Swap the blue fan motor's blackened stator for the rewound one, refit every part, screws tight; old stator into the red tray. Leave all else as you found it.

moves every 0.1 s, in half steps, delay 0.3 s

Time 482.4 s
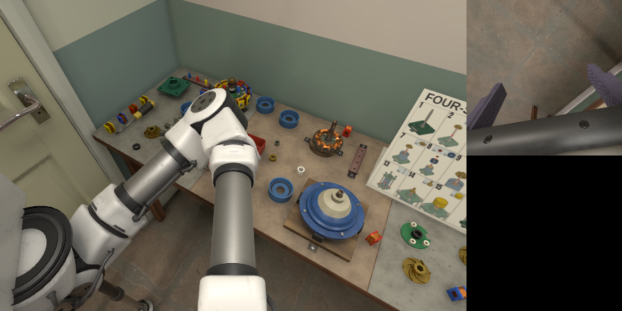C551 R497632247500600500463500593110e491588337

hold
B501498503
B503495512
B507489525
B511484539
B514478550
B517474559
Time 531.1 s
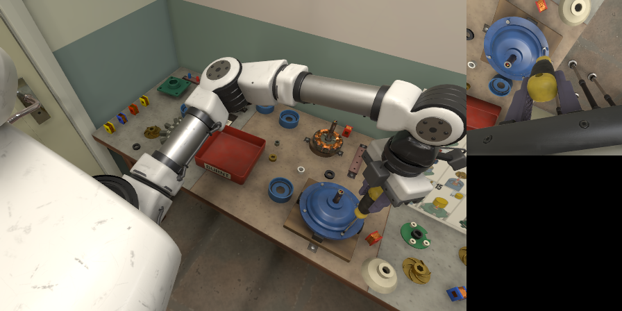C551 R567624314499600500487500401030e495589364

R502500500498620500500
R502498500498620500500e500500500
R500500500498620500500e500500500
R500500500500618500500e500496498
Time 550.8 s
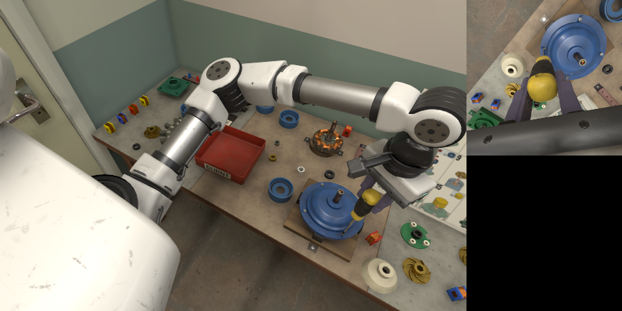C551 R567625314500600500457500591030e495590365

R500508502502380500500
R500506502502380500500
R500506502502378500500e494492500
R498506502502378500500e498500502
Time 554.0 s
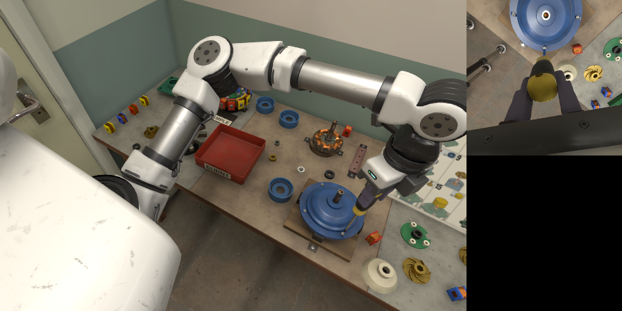C551 R567622314500600500597500523030e492579362

R524500508498610500500
R527502510498612498500
R529502514498612500500e521516491
R531500518500612500500e517504489
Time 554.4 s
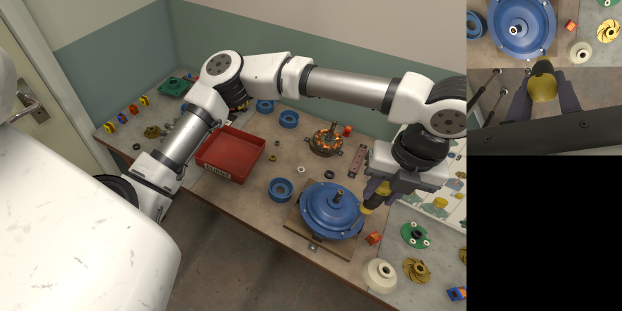C551 R571621315499600500580500439030e497586361

R530500524500610500500e515506491
R528500528498610500500e509500493
R526502532498610500500e504498494
R522500536498612498500e502502498
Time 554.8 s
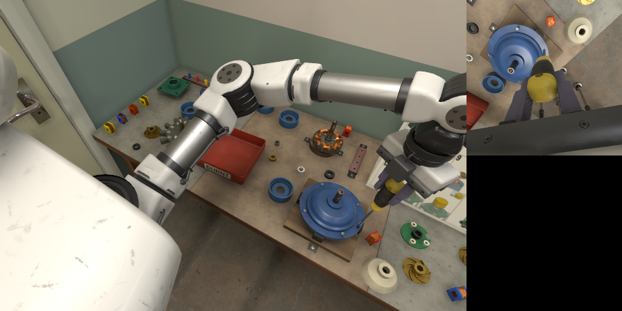C551 R577621318499600500522500402030e501589360

R516500535498612500500
R512500537498610500500e498498502
R508500535498610500500e492494503
R504498532500612500500
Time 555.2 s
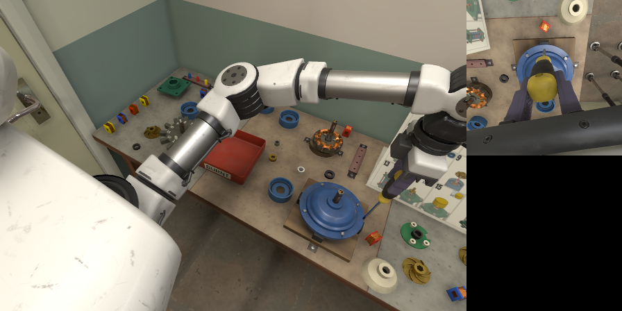C551 R582621325500600500446500416030e502590359

R500500528500612500500
R498500524498610500500e490494505
R497500520498610500500e490492505
R497502514498610500500
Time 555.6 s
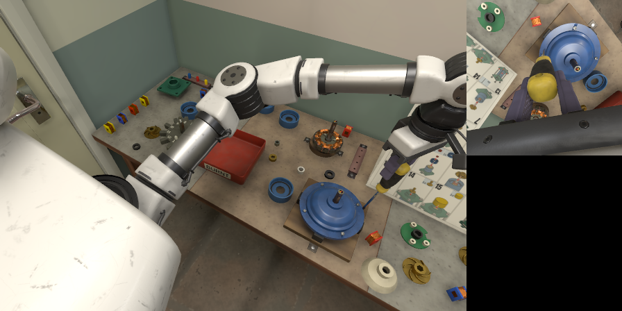C551 R584621332500600500401500490030e502590360

R500506506498604500500
R500506504500568500500
hold
R500498500500504500500
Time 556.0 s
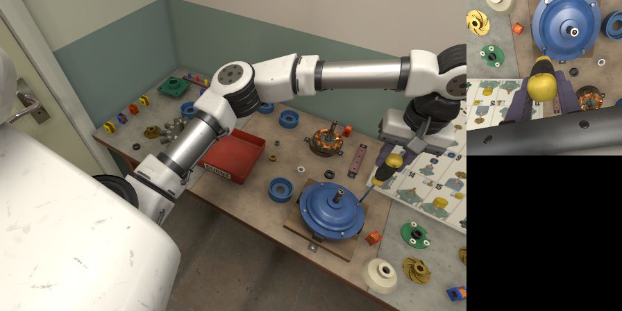C551 R583622335500600500416500555030e500591361

hold
R500500498
R502506498
R504512498
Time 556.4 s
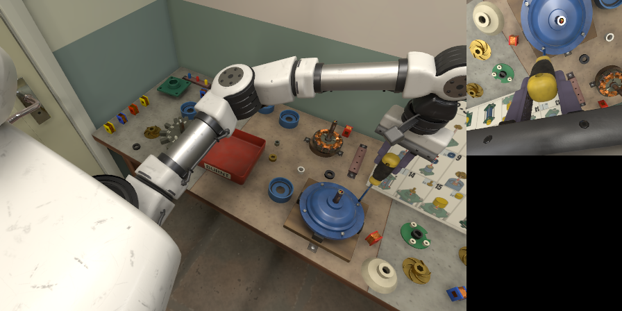C551 R583622336500600500429500571030e501591361

R504514498
R502514500e498494500
R500514500e492488501
R498514500500494500500e492488501
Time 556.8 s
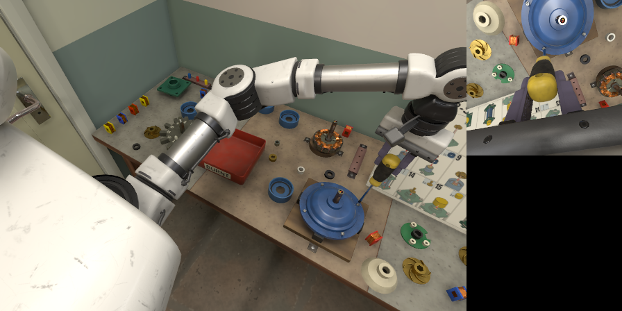C551 R584624335500600500429500571030e501592361

R498510500500454500500e492488501
R500510502500408500500
R500510502500384500500
R500508502500380500500
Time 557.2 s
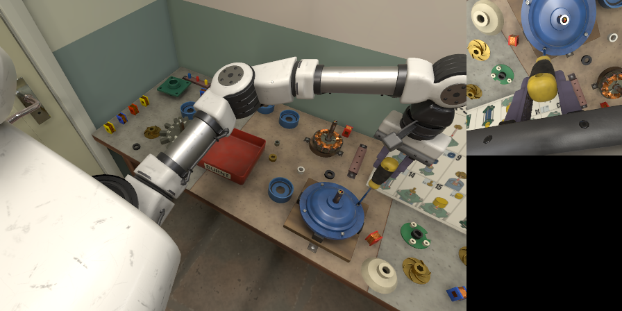C551 R584625335500600500426500567030e499589361

R500508502502380500500e496494500
R500508502502380502500
R498508502502378500500
R498508502502378500500
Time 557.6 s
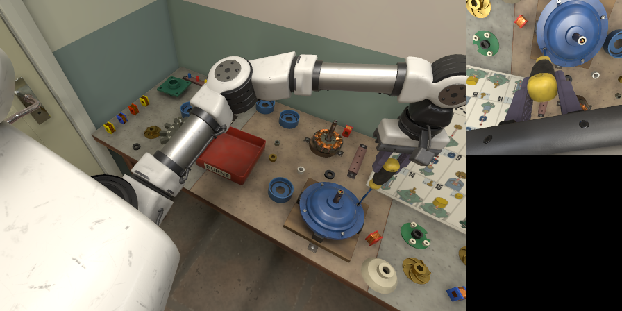C551 R584626335500600500401500483030e498586361

R498508500502380500500
R500508500502380500500
R500508500502378500500
R500508500500378500500e500504502
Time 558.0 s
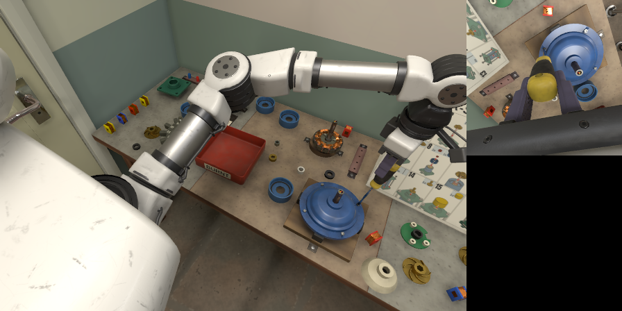C551 R583626335500600500439500420030e497582360

R500508500500380500500e502514506
R500508500500380500500e502500500
R500508498502378500500e502502500
R500508498502378500500e502504502
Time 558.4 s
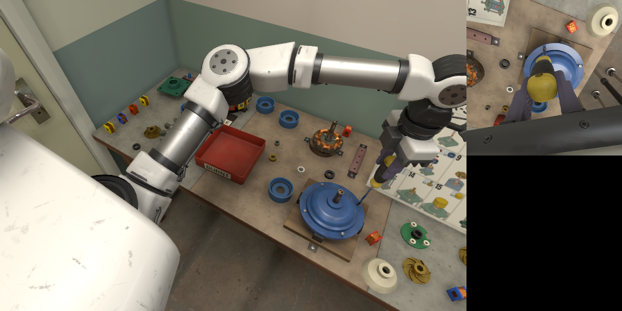C551 R583626335500600500520500402030e497581359

R502508498500380500500e502500500
R502508500500380500500e502506502
R502508500500380500500e502504500
R502508500500378500500e502506502
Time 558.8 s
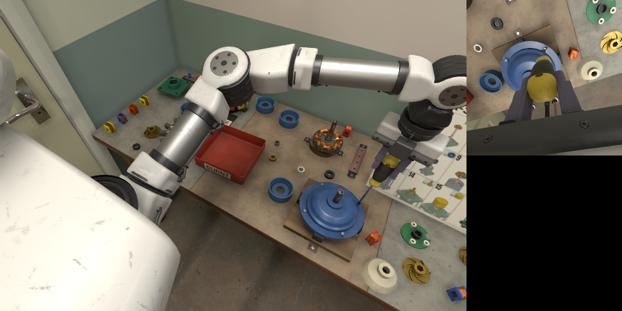C551 R583626335500600500587500451030e497580359

R502508500502378500500e504506500
R502508500502386500500
R502508500500428500500
R502508500500470500500
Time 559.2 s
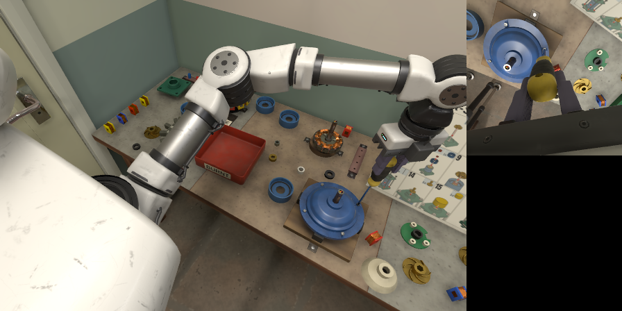C551 R583626335500600500590500544030e497581359

hold
hold
R500500502
R498494502498508500500
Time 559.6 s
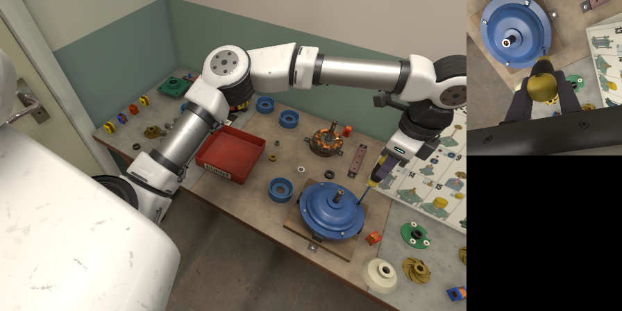C551 R583626335500600500571500570030e497580358

R498490502498548500500
R498492500500592500500
R498496500500614500500
R498500500500618500500
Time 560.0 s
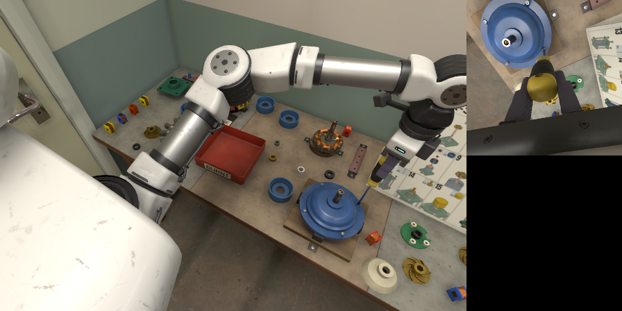C551 R583625335500600499575500567030e497580359

R498500502498618500500
R500500502498620500500
R500500502498620500500
R500500500500620500500
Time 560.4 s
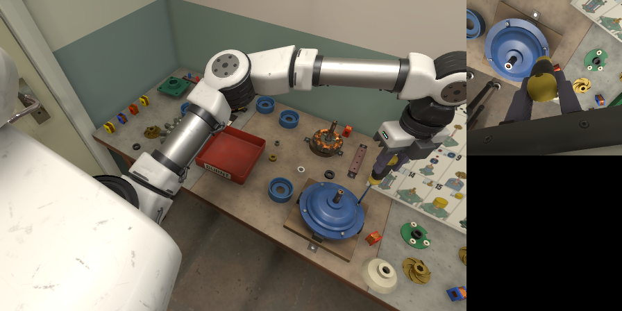C551 R583624335500600500598500482030e497584360

R500500502500618500500
R502500502498620500500
R502500502498620502500
R502502500498620500500
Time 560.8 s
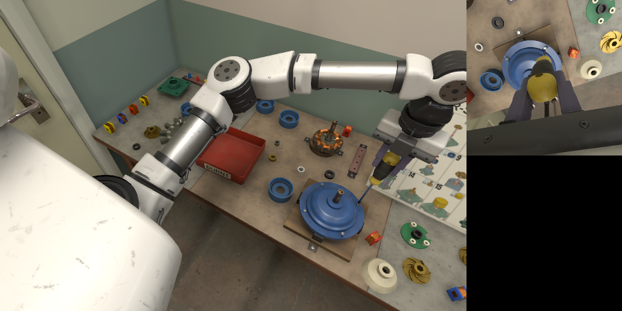C551 R583624335500600500560500420030e499588361

R500500500498618500500e500500500
R502500502498618500500
R502498502498620500500
R502500500498620500500e504506500
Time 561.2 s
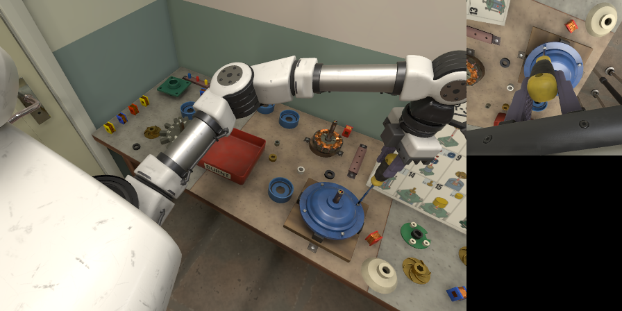C551 R583624336500600500479500402030e500590361

R502500500498620500500e498490498
R502500498498620500500
R502500498498620500500
R502502498500620500500
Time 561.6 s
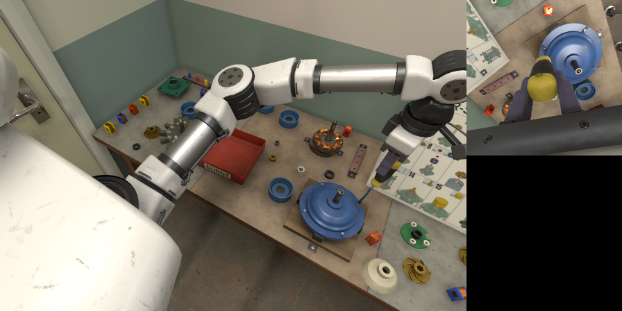C551 R584624336500600500408500462030e500590361

R500500498498620500500e498492498
R498502498498612500500
R500508500500572500500
R500516500500520500500
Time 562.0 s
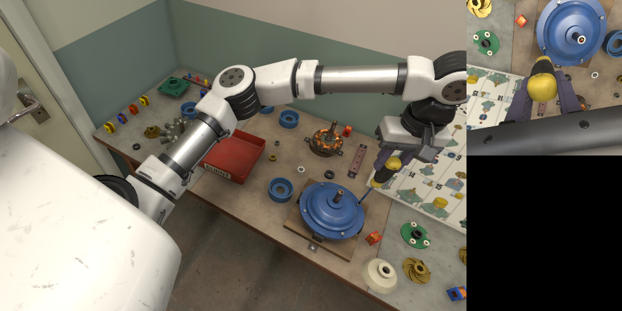C551 R584625335500600500406500535030e501591361

R500512500500458500500
R500508502502408500500
R500508502502384500500
R500508504502378500500
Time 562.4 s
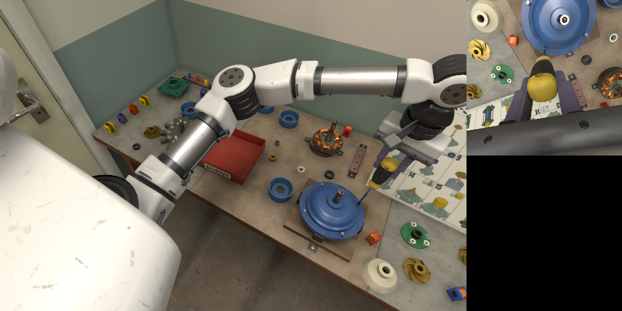C551 R584626335500600500426500567030e500591361

R500508504500378500500
R500508504500378500500
R498508502502378500500
R498508500502378500500
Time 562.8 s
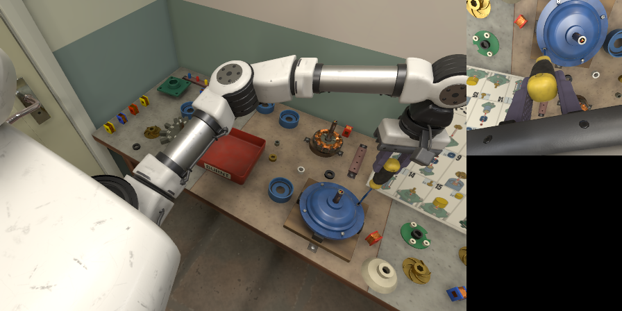C551 R584626335500600500400500494030e499588361

R498508500502378500500
R500506500502378502500
R500506500502378502500
R498506500502378500500
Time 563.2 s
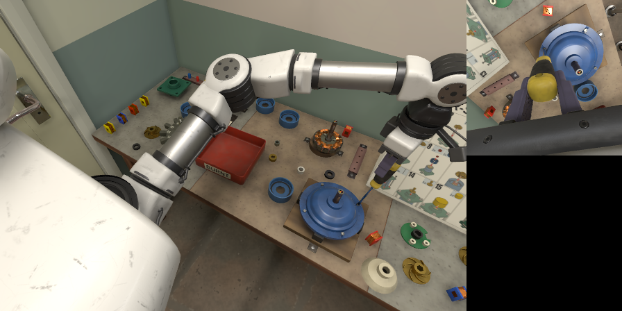C551 R583626336500600500439500421030e497584360

R498506500502378500500e498502504
R498506500502378500500
R500506500502378502500e502504500
R500506498502378502500e502506500
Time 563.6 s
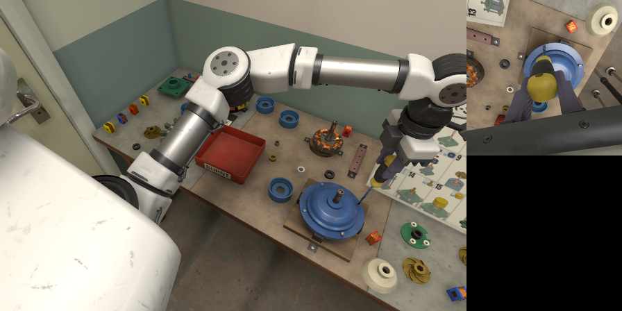C551 R583626335500600500520500402030e496581359

R500506498502378502500
R500506500502378502500e500496498
R500506500502378500500e502504502
R500506500502378502500e504510502
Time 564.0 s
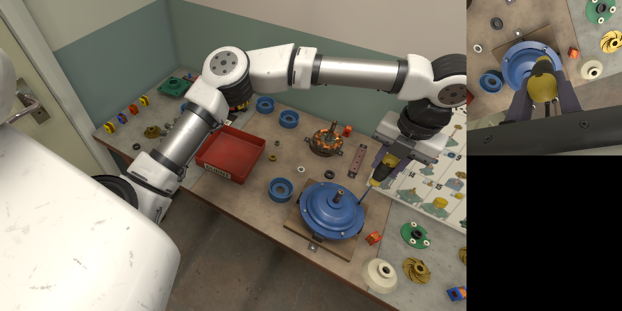C551 R583626335500600500587500451030e496580359

R502506500502378502500
R502506500502386502500
R500506500502424500500
hold
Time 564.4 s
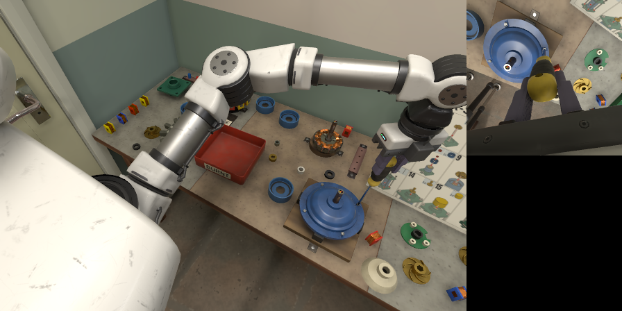C551 R583626335500600500594500534030e497580359

hold
R500506502500498502500
hold
R500506500
